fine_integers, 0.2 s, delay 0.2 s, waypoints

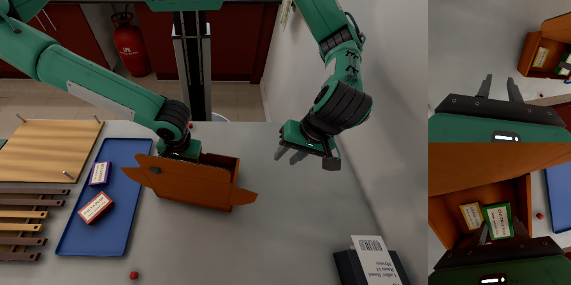R 567 -26 88, -1 0 -100, -29 -96 0, 55. L 602 260 160, -6 -20 -98, -26 -95 20, 35. Base. Camera 868 49 619, -58 4 -81, 6 100 0
56651,-2605,8771,31071,-4583,-152,5488,60161,26039,15982,29119,-3865,-443,3508,0,0,0

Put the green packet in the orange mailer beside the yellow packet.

56619,-2653,2772,31090,-4554,-69,5187,60145,25921,16023,29123,-3866,-441,3508,-18,9,3
